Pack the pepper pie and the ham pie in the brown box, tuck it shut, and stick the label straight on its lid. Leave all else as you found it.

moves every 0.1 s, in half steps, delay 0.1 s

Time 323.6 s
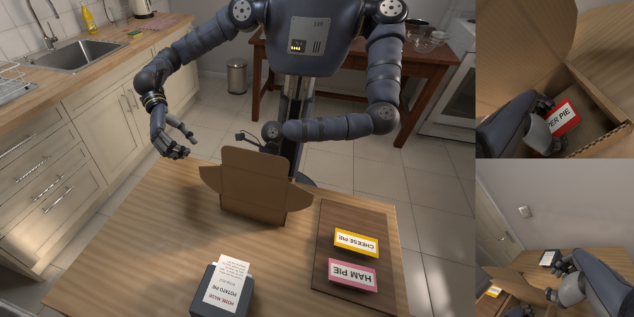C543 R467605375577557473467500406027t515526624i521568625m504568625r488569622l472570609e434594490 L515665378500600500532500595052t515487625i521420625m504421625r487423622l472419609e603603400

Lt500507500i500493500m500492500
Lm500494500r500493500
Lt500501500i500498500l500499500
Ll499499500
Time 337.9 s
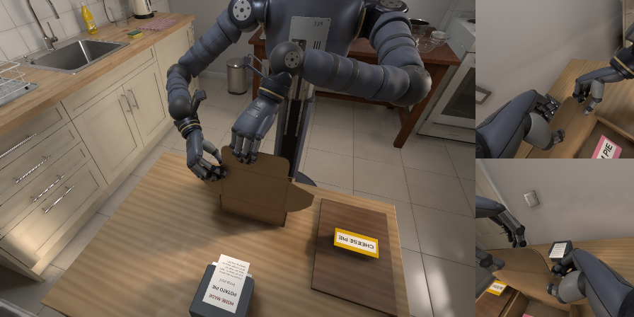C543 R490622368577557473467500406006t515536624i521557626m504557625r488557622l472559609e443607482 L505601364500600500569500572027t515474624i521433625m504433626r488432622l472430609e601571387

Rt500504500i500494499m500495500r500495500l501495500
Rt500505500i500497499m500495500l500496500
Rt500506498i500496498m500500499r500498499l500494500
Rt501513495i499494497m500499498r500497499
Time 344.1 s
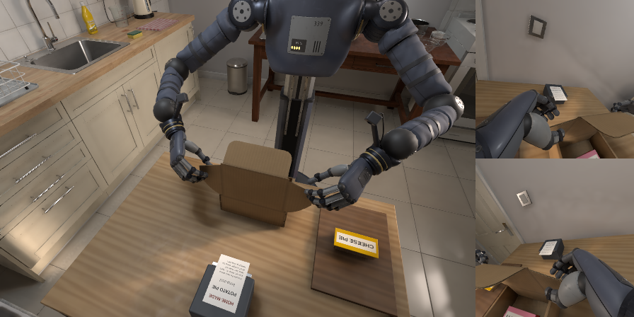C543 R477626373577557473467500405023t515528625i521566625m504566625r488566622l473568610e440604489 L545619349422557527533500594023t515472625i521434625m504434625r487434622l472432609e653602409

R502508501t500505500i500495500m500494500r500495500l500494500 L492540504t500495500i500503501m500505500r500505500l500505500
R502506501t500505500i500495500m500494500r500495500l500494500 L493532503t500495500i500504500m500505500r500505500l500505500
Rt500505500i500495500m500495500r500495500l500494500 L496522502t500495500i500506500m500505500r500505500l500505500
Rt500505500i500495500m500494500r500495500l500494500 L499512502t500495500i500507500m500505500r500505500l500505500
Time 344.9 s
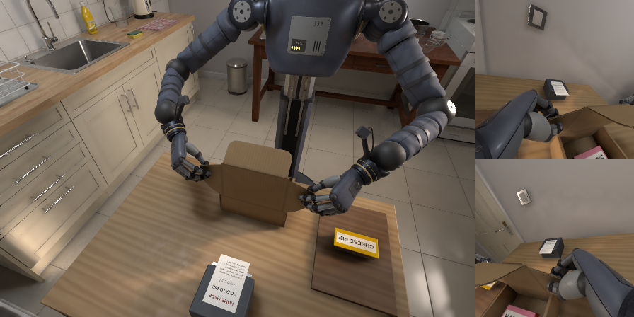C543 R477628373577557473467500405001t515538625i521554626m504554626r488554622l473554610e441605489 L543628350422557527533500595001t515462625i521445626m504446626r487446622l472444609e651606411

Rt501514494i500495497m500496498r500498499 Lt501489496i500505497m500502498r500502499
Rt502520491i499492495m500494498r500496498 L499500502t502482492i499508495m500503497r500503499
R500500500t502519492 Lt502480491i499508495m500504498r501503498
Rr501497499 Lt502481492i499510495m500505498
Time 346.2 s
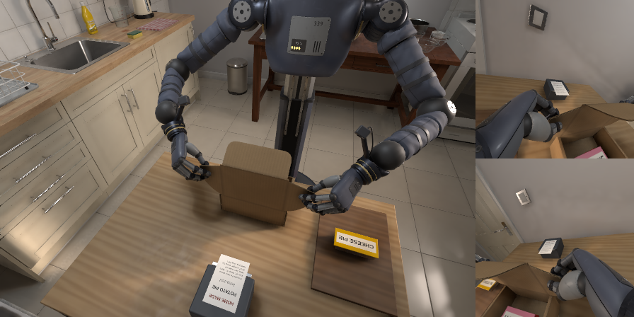C543 R477628373577557471465500406000t516540624i521554625m504553625r488552622l473551609e440604490 L543628350422557525531500595000t516460624i522446625m504447625r487448622l472450609e652607412

R509500516503534499500 L502500518500466500500
R510500517501538498500t501517493i499491496m501494497 L501500520500462500500
R512502515498538499500 L499498519502460501500i498510496r501504498
R513502513500540500500 L497498519502460501500
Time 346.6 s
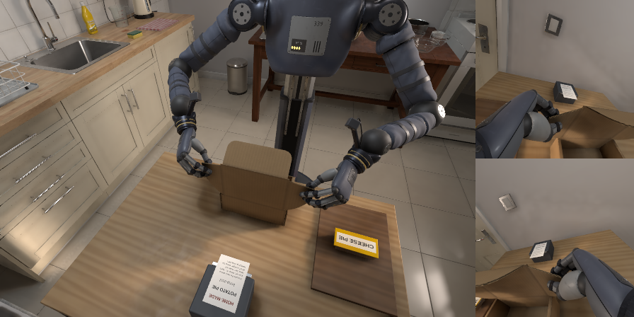C543 R479628375568558455445500417000t515540624i521553625m504553625r488553622l473551609e443608496 L544628353419558507508500600000t515460624i522447625m504447625r487447622l472450609e651615420

R514502514501540498500 L496500521500462500500e452556554
R517502514501540498500 L496500521500462500500e446552553
R518502512500538500500 L493500522502462501500e437546551
R517502511501534498500 L491500521502466501500e441538545
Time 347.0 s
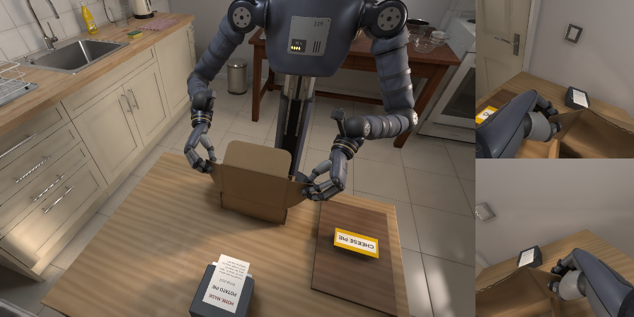C543 R481628378552558437423500436000t515540624i521553625m504553625r488553622l473551609e460624500 L544628356420558483480501598000t515460624i521447625m504446625r487446622l472450609e641627432

R518502509501526498500 L489500519500474500500
R520502506501514498500i499492497r500495498 L488500518500486500500
R520502506 L486500517
R521502504 L486500514
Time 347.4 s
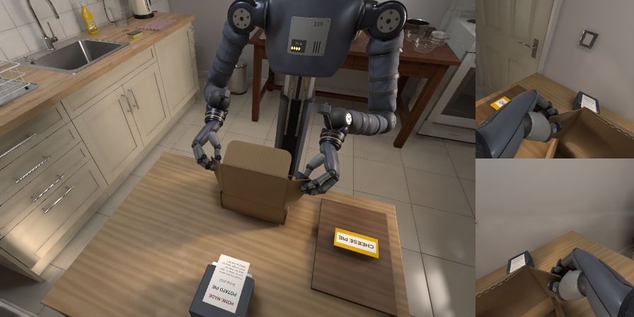C543 R483628379539558428412500452000t515540624i521553625m504553625r488552622l473551609e474632500 L543628359425557468461501592000t515459624i521447625m504447625r487447622l472450609e631633439

R519502503500498500500t501513495i500493497m500496498r501498499 L486500517502504501500t502487495i500508497m500504498r500502499
R522502507500492500500t500504499i500497499m500499500r500501500 L488500521502510501500t500496499i500503499m500501500r500500499
R523502513501484498500t500499500i500500499m500501500r500503501l500501500 L491502525500516500500t500501500i500500499m500499500r500498501l500499500
R522502514501478498500t499498500i500501500m500503500r500504501l500502500 L489500527500520500500t499502500i500499499m500497500r500496501l500497500
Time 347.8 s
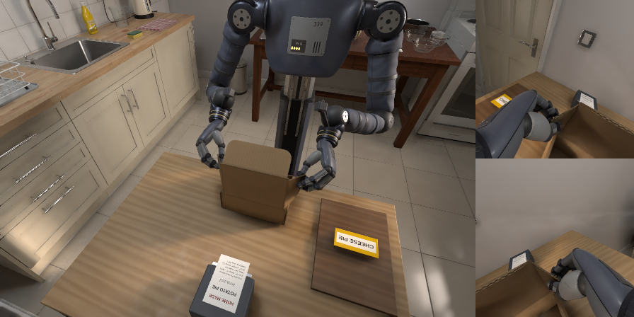C543 R486628381540557429413499451000t516540624i521556626m504553625r488550621l473551609e476633501 L542628362424557469463500593000t516460624i521445626m504447625r488449621l472450609e631634441

R523502513500474500500t499497500i500501500m500504500r500505501l500504500 L488500525500526500500t499503499i500499499m500496500r500495501l500496500
R525502509500468500500t499496500i500501500m500504500r500505500l500505500 L486500524500532500500t499504499i500498499m500495500r500494500l500495500
R527502506501464498500t499488500i500508499m500511500r500511500l499516500 L483500522500536500500t499512499i500492499m500488500r500491499l499485500
R525502502501462498500t499488499i500507498m500512500r500509499l499512501 L482500517501540498500t500513499i500493498r500487500
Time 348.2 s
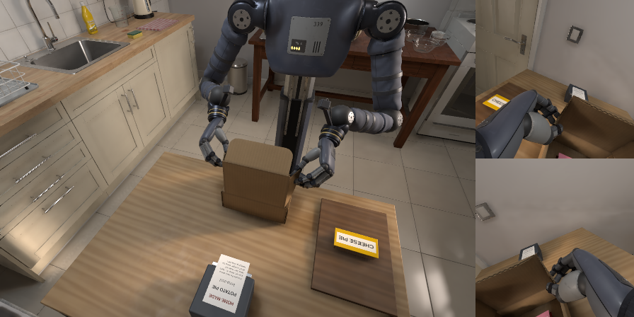C543 R490628384551558436423499437012t516534625i521564627m504557625r488555622l473554609e467628505 L540628367420557482478501598011t515465624i521437627m504443625r488444622l472447609e638631439

R522502496503460499500t499490498i501504497m500509500r500510500 L479500513501540498500t499511499i501496498l500486500
R516500494502466501500t499494498r500507500l500506500 L484500506501534498500t499507500e535458449
R508500496502474501500t500497500i501501498m500504500r500508500l500508500 L491500503501528498500i501497499m500494500r500494500l501491500
R494498501501480503500t500492501i501509499m500511500r500512500l500513500 L507498497497520498500t500507501i501490500m500488501r500489500l501489500
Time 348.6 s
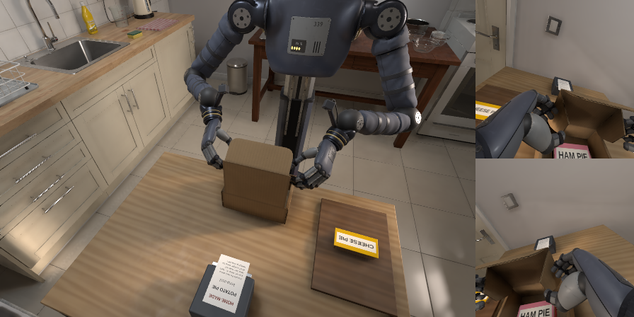C543 R495628385565558452441500419034t515522623i521572624m504568625r488567622l472567610e453618503 L537628370419558503503500600034t515479623i520428625m504432625r488431622l472431609e646624429

R478494504498484506500i501511499r500511500l500511500 L521496490495516497500i501488500
R457494507495482511500i501510500l500508500 L539494478492518494500i501490500m500493500l500493500
R442492507494478516500t500498500i500506501 L553492468487522491500i501494500
R438490502493476517500i500500502 L552490462483524489500i500500501
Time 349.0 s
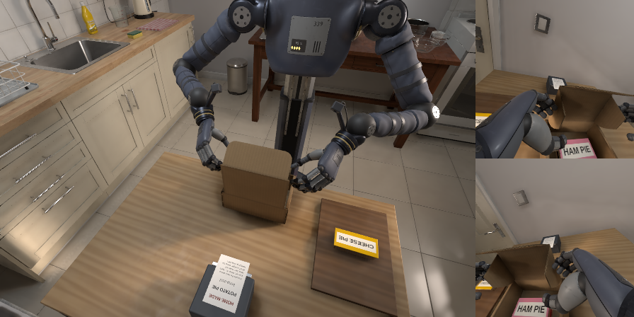C543 R492627386569560460451498413049t515515624i521581623m504578625r488578622l472579610e443607502 L540627369421560511516502599050t515485624i521419624m504421626r488421622l473421609e654616423

R443488495491476521500i499496502 L541490460481524489500i500504501
R451488487489476524500 L528490458476524489500i499505501
R462488474488476525500 L512488457475524488500
R478488461488476525500 L493488457473522487500
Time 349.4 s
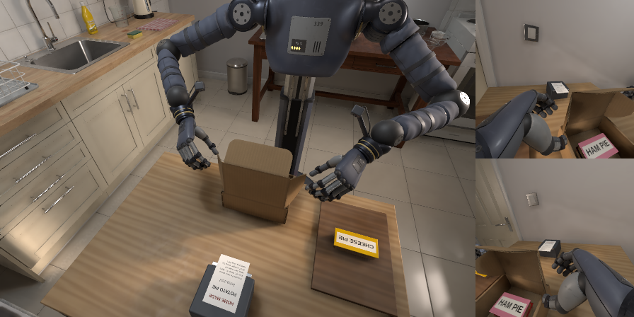C543 R478625385565569468471484406051t515514624i521581626m504579625r488580621l472582610e432589500 L551626360429569515536516592051t515486624i521419625m504420625r488420622l472418609e663601416

R495490453487478527500i500499500 L476490457473520487500i500501500
R517490456487482527500 L461492476475518488500
R535492466488486525500 L453490495475516488500
R547492476488490521500 L449490512478512490500
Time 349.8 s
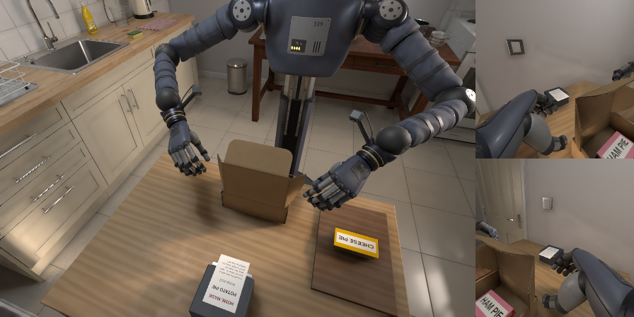C543 R476623376555578471490471405050t515514624i521580626m504579625r488580621l472582610e433592491 L547624352439578511551528581051t515486624i521420625m504420625r488420622l472418609e658597407

R552494484492492516500 L448492520483508493500
R548496489494496508500 L456496523489504498500
R542496492 L464500522496500499500
R531500497499500502500 L473500515t501500500
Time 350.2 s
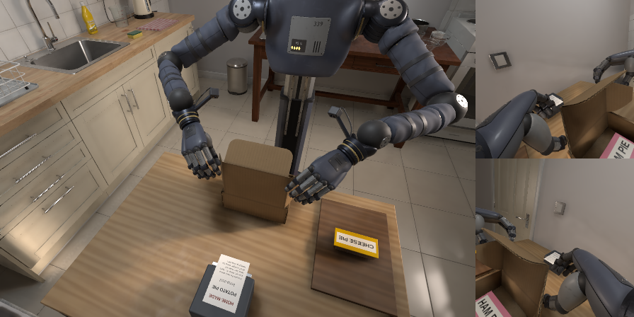C543 R485622372547583469500465406050t514514624i521579626m504579625r488580621l472582610e436597485 L537622354444582505558535573051t514486624i521421625m504420625r488420622l472418609e650599404

R523500498 L481500511
R513500499t502501500 L488500507t502499500
hold
Rt503502500
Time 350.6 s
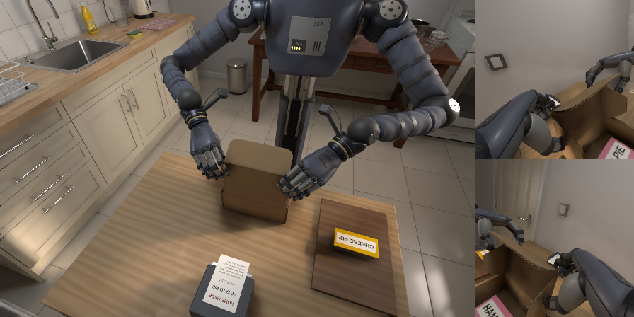C543 R491622371546583468500464407051t513513624i521579626m504579625r488580621l472582610e438599483 L532622357444583504558536573051t514487624i521421625m504420625r488420622l472418609e646602404

Lt503498500
L502500501
R502500504t503502500 L503500507
R506502513t504502501e495494511 L504502512499500502500
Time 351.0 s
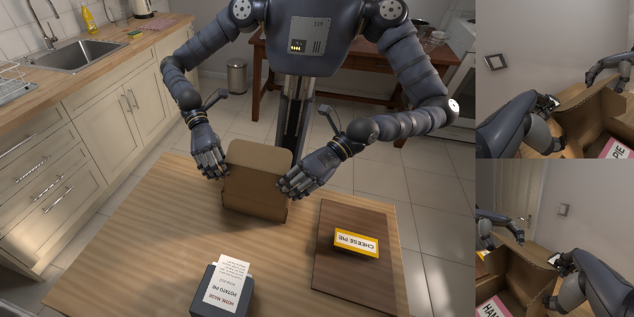C543 R491622371547583468500464407051t514514624i521579626m504579625r488580621l472582610e438600483 L532622357444583504558536573051t514486624i521421625m504420625r488420622l472418609e647602405

R509504523497500501500 L509504523496500502500t503499500
R513504531494500501500 L510504531494500501500e520508516
R514506536493500503500 L513506535494500501500t503499500
R515510534493502503500t503500500 L511508534493500503500
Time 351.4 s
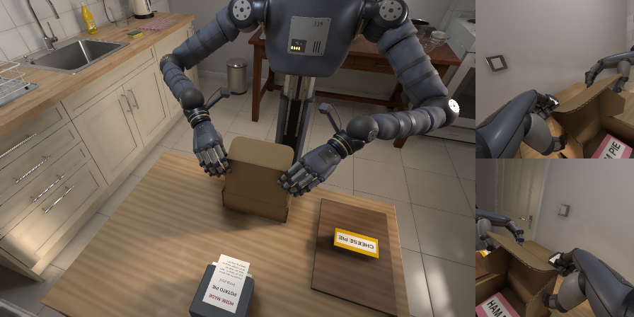C543 R492623375546582467501462407049t515515625i521579626m504579625r488580621l472582610e437599487 L533623361443582502558538572050t514485624i521421625m504420625r488420622l472418609e649603407

R513514531493502503500 L510512531493500503500
R511514527492500502500 L510514528493500503500
R508516524492500502500t502499499 L509518526493500503500t502500500
R506518523492500502500 L506518523491500503500
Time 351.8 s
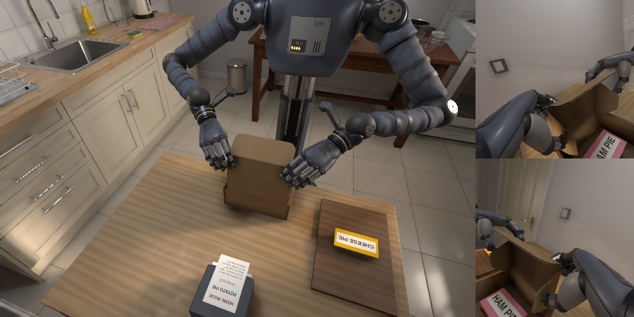C543 R495625382544581462501457410049t516516625i521579626m504579625r488580621l472582610e438601494 L536626368442581498557543570049t516485624i521421625m504420625r488420622l472418609e653607413

R509520523493500503500t501498499 L507518522491500503500t501501500
R508520520493500503500t500498500 L505520521493500503500
R508520517493500503500 L507520519493500503500
R506520516493500503500 L505520518493500503500t500501501
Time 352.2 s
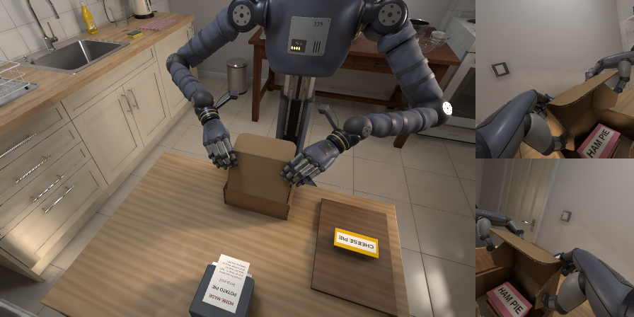C543 R496629387543580457502452412050t517514624i521580626m504579625r488580621l472582610e440603500 L537629372440580493556548567050t516485624i521420625m504420625r488420622l472418609e655611419

R506520516493500503500t500500501 L505520518494500501500
R505520518i500498499 L506520516497500501500t500501501i500502500
R505518518503500499500t499500500 L508518517503500499500
R505518518507500497500 L508518517507500497500
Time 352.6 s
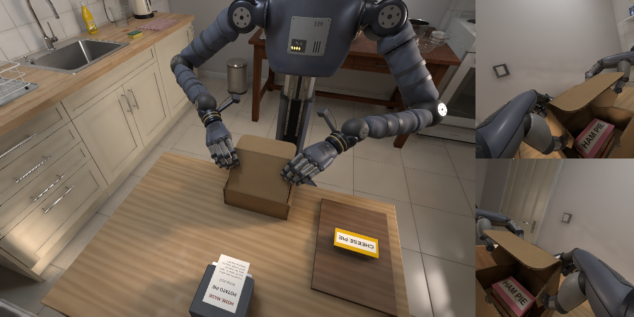C543 R497633390542578454503448414051t516514625i521581625m504579625r488580621l472582610e442606505 L539633376439579490556551565051t515486625i521419625m504420625r488420622l472418609e657615424

R505518518511500495500i500497500 L509518516509500497500i500503500
R502518518512500496500t501501500 L510518514512500496500t500499499i500502500r500502500l500502500
R501518517514500497500 L510518514513500494500t500493499i500504500m500502500r500505500l500505500
R499518516512500496500i500497500 L509518511512500496500t501487498i500507499m500504499
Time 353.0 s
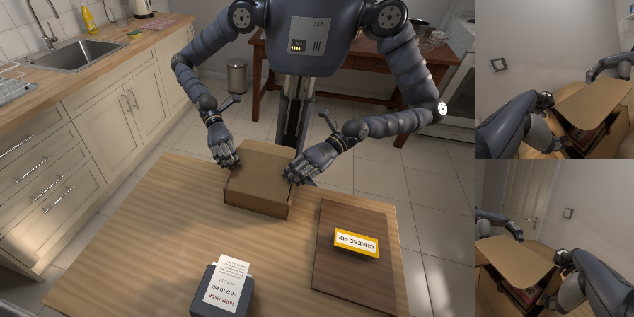C543 R498637394544580459501454411052t514513624i521580625m504580625r488580621l472582610e442605507 L541637380440580495556546569052t515487625i521419626m504420625r488421622l472418609e659614426

R499514512509500497500 L506514509509500497500t501492499i500504500m500503500
R499510509507500497500t502502500 L506510506507500497500t501495499i499504499m500505499r500503500l500503500
R499506504504500498500m500498500 L504506505504500498500t501497500i499504500m500505500r500504500l500504500
Rt501501500i500501500 L503502502t501499500i500503500r500503500
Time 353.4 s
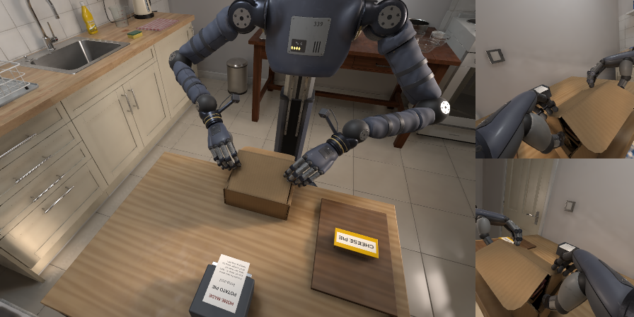C543 R498640397546582465501460408051t515514624i521578625m504581625r488580621l472582610e440603507 L542640382442582501558540571042t514479624i521423625m504420625r488426622l472423609e660613425

R494496501 L507496497t501500500i500501500
R484490502t500498500i500504500m500499500r500502500l500502500 L516492491t501501500m500504499
R471484504 L528482483t501503500i500498500m500501499r500498500l500497500
R459478504t499496500i500504500m500504500r500504500l500504500 L537472477t500505501i500496500m500499500r500494500l500494500
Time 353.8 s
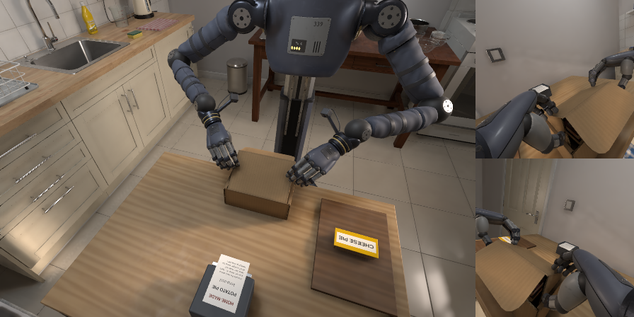C543 R497640397546582466500461408050t516514624i521579625m504579625r488580621l472582610e439601508 L544640381443582502558539572040t515479624i521426625m504423625r488428622l472427609e661612425

R453476498506496499500t500496500i500504500m500505500r500504500l500503500 L541454475501496496500t500512500i500491500m500491500r500486500l501489500
R453480488508494498500 L537442474501490491500t500511500i500491500l500488500
R455488477509494497500t500498500 L523436477502488489500t500508500i500494500
R465496469512492496500e481460456 L510438485502488489500m500498500l500497500e498478474
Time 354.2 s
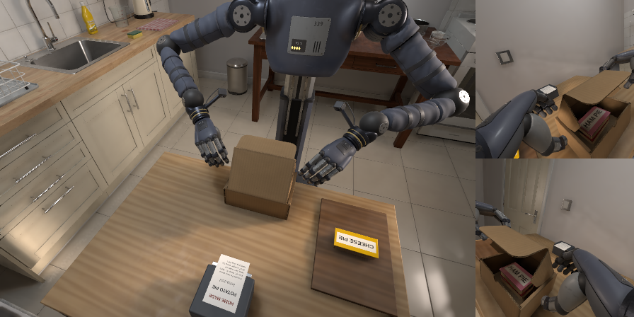C543 R488635397547583469502464407059t515510624i521584625m504584625r488584621l472587610e431586504 L552631376445584500556537574057t515489624i521417625m504417625r488417622l473416609e668603422

R470498466512492496500e496496463 L503438488502486487500e487482469
R475504454516486494500e510536456 L494430491502482482500e467486456
R476512438523482491500 L482414495501478477500
R482518433526478491500 L460422502501476474500
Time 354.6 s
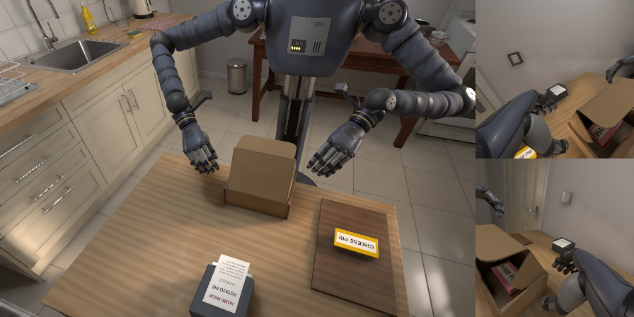C543 R480635389551584481508473404060t515509624i521584625m504584625r488585621l472587610e429584495 L554617373454589496551530581062t515492624i521415625m504415625r488414622l473413609e665599415

R492526437524478492500 L437444515499476473500
R507534447522480493500 L413470533497478472500
R519542457520480492500 L395488545495480472500
R524542471517482492500 L393498549495482475500e327482463
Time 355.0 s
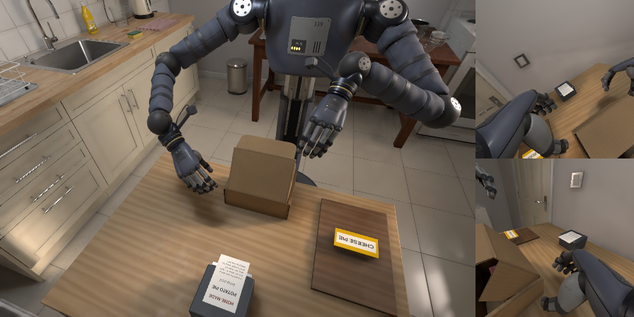C543 R479641377558581505522490403060t515509624i521585625m504584625r488585621l472587610e437595476 L542604376474596489541521589062t515492624i521415625m504415625r488414622l473413609e638598399

R527538477513484494500 L402502545496484478500e352458473
R523530484509488497500 L428504536497488483500e394444479
R517518490506494499500 L456502523498492489500e435450485
R508508496503498499500 L479500510499496494500e468468490
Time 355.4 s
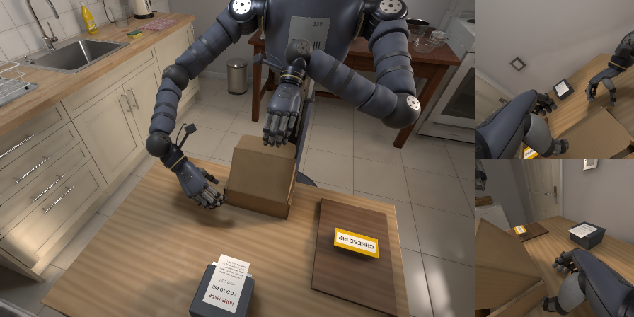C543 R485649372561577521534499406060t515509624i521585625m504584625r488585621l472587610e445600462 L522605385491598484534518592062t515492624i521415625m504415625r488414622l473413609e607591392

R504502498
hold
L502500501
hold
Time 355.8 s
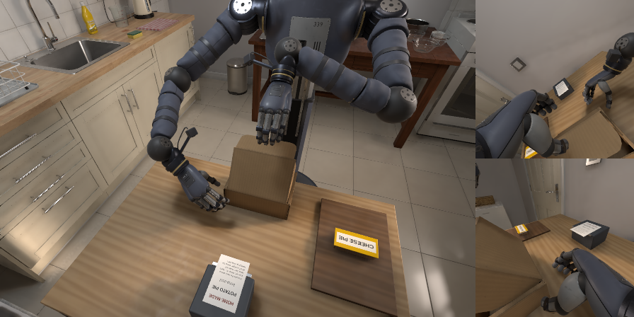C543 R486650371561576523535500406060t515509624i521585625m504584625r488585621l472587610e446600460 L519605386494598483532518593062t515492624i521415625m504415625r488414622l473413609e603587391

R502504504 L502504501
R508506510 L501510503e504492498
R514512519 L503520507e509486494
R519518525 L503528509e507494497
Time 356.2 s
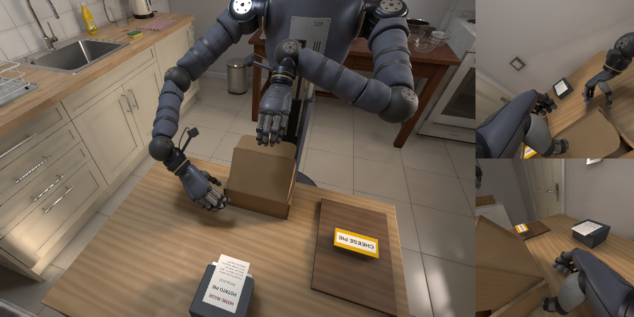C543 R487651373561576523535500406060t515509624i521585625m504584625r488585621l472587610e446601461 L519606387494598483532518593062t515492624i521415625m504415625r488414622l473413609e603586391

R523520527500498500500 L504536512e508512503
R520512523 L504540512503498499500e508520506
R515508517 L504544508
R511502509 L503544502504500498500
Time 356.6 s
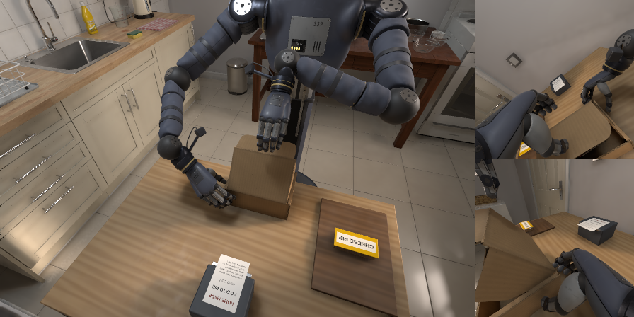C543 R491654378560576523536500407060t515509624i521585625m504584625r488585621l472587610e445602465 L520614389494599484532517593062t515492624i521415625m504415625r488414622l473413609e605587391

L501546498507500497500
R503500502 L499548497509500497500
Ri500499501 L498548496508500498500
L499546494506500499500
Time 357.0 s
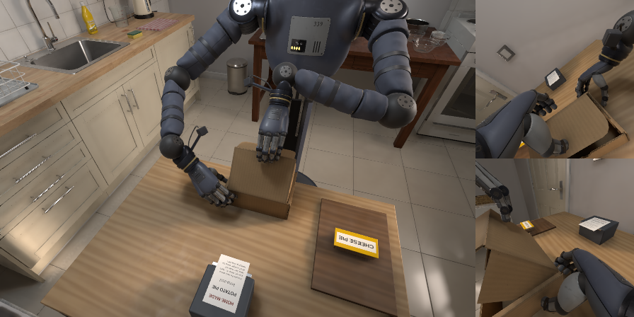C543 R492654379560576523535500406061t515509624i521585625m504584625r488585621l472587610e445603467 L520624389496599489532511594063t515493624i521415625m504415625r488414622l473413609e606592393

L499546494
Ri500498500 L497544493t501498500e507510504
L499542494494500501500
R502502501 L501538496488500504500t501497500
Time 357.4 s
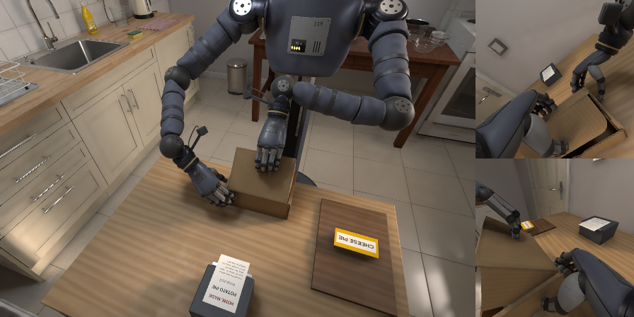C543 R492654379560576523535500406061t515509624i521585626m504584625r488585621l472587610e445603467 L520634388497600491532510594064t514494624i521415625m504415625r488414622l473413609e608596395

Ri501497500 L503536502484500506500t501496500e510530517
L505534511480500508500t501498500i500498500m500498500r500498500l500498500e510536521
L507528519484500506500t501500501i500496500m500496500r500496500
L508522520494500501500i500495500m500496500l500497499
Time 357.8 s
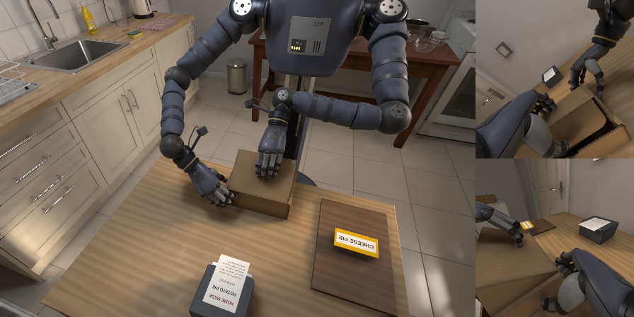C543 R492654379560576523535500406061t515509624i521585626m504584625r488585621l472587610e445603467 L520641389493597479532522592066t515494624i521414625m504413625r488413622l473411609e609601398

L506518516509500497500t501500501m500497500l500498499
L504516512524500492500
Ri501497500 L502516508531500490500m500502501
L501514506528500490500t499501499l500499500
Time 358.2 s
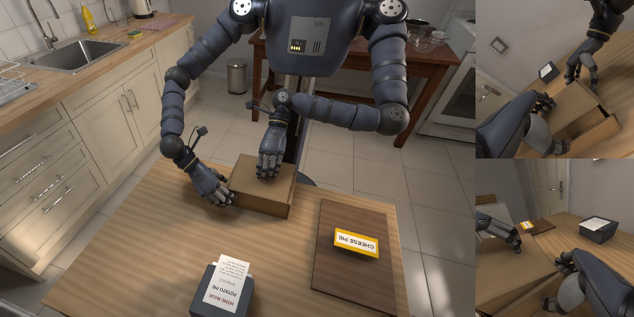C543 R492654379560576523535500406061t515509624i521585626m504584625r488585621l472587610e445603467 L521644392495599488532513594072t516495625i521409625m504408625r488411622l473409608e610604399

Ri500497500 L502512504519500493500i500501500m500504501
L501512503512500496500l500501500
Li500501500m500505501l500501500
hold
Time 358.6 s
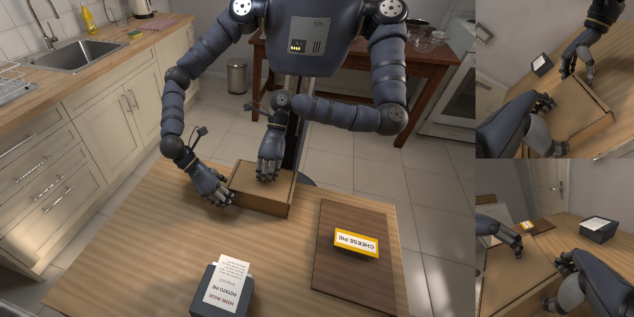C543 R492655379560576523536500407060t515509624i521583625m504584625r488585621l472587610e445603467 L521646393500600499532501595072t515496624i521410625m504408625r488411622l473409609e609604399

Lm500505500l500501500
L502504504m500506500l500501501
Ri500499499
hold
Ll500499500
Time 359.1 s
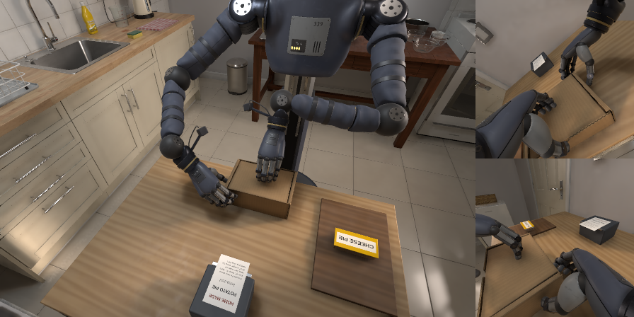C543 R492655379560576523536500407060t515509624i521583625m504584625r488585621l472587610e445603467 L521646393499600499532501595071t515496624i521410625m504410625r488411622l472410609e609604400

R497494498i500499500 L501496503m499504500
R493484496t500502500i500498501m500498500r500498500 L503486502t500497500i500503500m500505500r500502500l500501500e500490493
R488472489499502502500t500510500m500490500r500490500l500491500 L507472497501504498500t500489500i500511500m500509499r500510500l500510500e506482487
R485460483498502503500t500512500m500488500r500488500l500489500 L516462491500510500500t500487500i500513500m500512500r500512500l500511500e518478483
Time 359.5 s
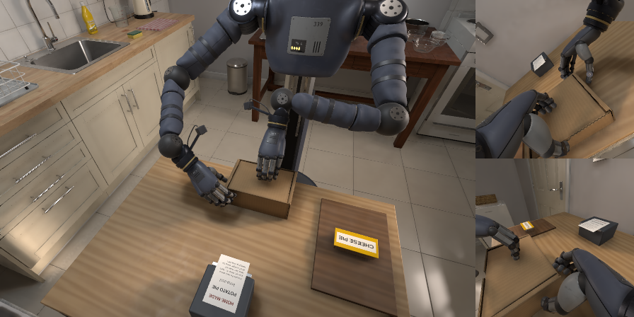C543 R491652378560576523536500407058t515510624i521582625m504584625r488584621l472586610e444602466 L522645393500600500533500594066t515495624i521412625m504415625r488412622l473411609e609603399

R485454476494506506500t500512500m500488500r500488500l500490499 L528458483500518500500t500487500i500513500m500512500r500512500e542472480
R490456469490512508500t500500499i500498500m499500500r500496500l500497499 L543458476500526500500t500489500i500511500m500510500r500512500l499509499e565466479
R498464463484518513500t500504499i500493499m500500499r500498500l500497500 L556464467500534500500t500492500i500505500m500505500r500505500l500505500
R504474462481524518500t500502500i500495500m500497500r500498500l500496500 L566472462502538501500t500498500i500505500m500503500r500505500l500505500
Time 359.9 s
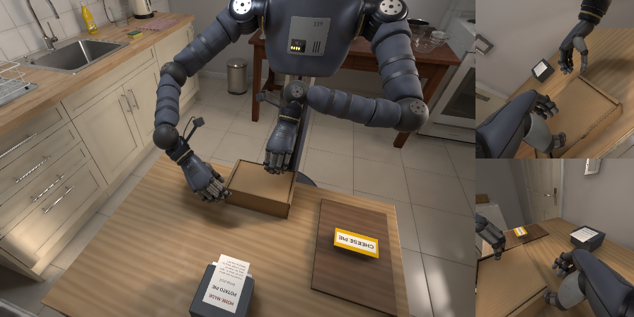C543 R488643372558581514529496404042t515520624i521581626m504573625r488572622l472575609e442598465 L529636389500600499547500588036t515479624i521428625m504429625r488427622l472425609e618597395

R510480461478526519500t500503501i500489500 L572474461502542501500t500498500i500502500l500502500
R513482458475528519500t500502500i500496500l500498500 L572474461500542500500m500501500l500502500
R515486460476528522500t500502500i500495500 L570476460500542500500t500501500l500501500
R515486460476528522500t500504500m500499500 L568476459500542500500t500497500i500502500m500501500
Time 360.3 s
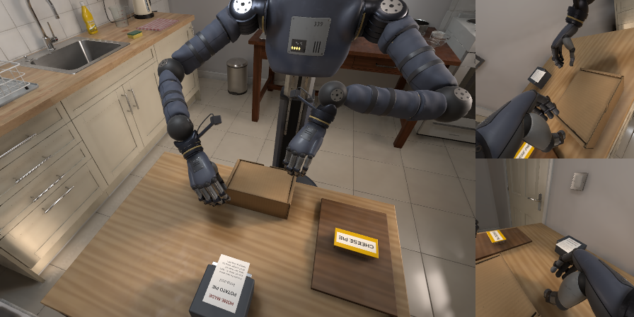C543 R490640362545589490512483402032t515523624i521571625m504569625r488570622l473571609e440596466 L544630380500600500572500570031t515477624i521431625m504430625r488430622l472428609e640589395

R515486460474528521500t500499500i500499500 L570476460500542500500t500500501i500501500e577446518
R513486458474528521500t500503500i500498500m500499500 L570476460500542500500t500496500i500502500m500501500
R513488456474530521500t500499500m500501500 L563478463500540500500t499500500i500499500m500499500
R514492454476530522500 L553480468500534500500t500500499
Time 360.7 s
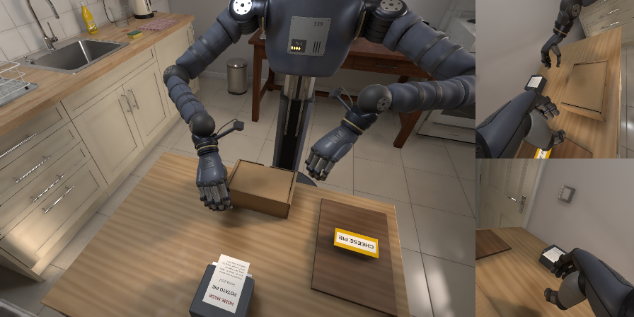C543 R493636352527590465497465406029t515525624i521570625m504568625r488570622l473572609e444601465 L559625372500600500590500544029t515475625i521432625m504431625r488430622l473428609e658578399

R515502452476530522500t500499500m500501500 L540486476500526500500t500501500m500499500
R516514451476530522500 L527492485500516500500
R520528448476530522500 L514496493500508500500
R521536447476530522500
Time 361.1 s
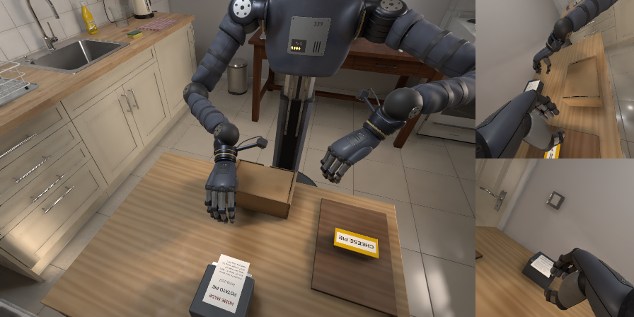C543 R496637341504584446484447417030t515525624i521569625m504569625r488570622l473572609e461616461 L567622367499600500596501529030t515476624i521431625m504430625r488430622l473428609e664574402

R522540450477528520500
R520540456481524518500
R517532468487518513500
R511522481492512509500
